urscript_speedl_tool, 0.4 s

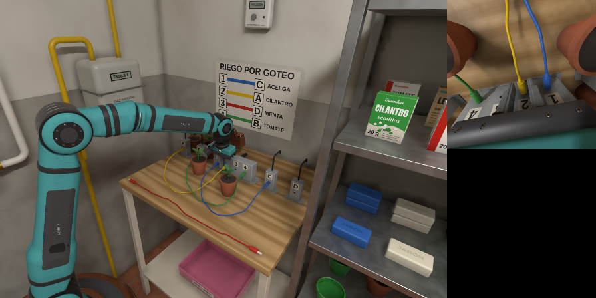R 17 601 984, 10 98 14, -81 0 59, 27. Camera 654, 1 46 89, 100 -2 0

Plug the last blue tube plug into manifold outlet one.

speedl(in_tool([0.000, 0.000, 0.003, 0.00, 0.00, 0.00]), a=5)
rq_move(255)
